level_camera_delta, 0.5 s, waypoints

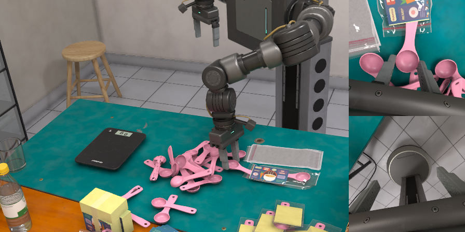R 53 719 1786, 0 100 0, -51 0 86, 110. L 87 935 1298, 8 99 -13, -67 -4 -74, 43. Camera 962, -5 50 86, 100 9 0

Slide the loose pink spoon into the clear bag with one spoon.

R500500500 L527496478497490506498
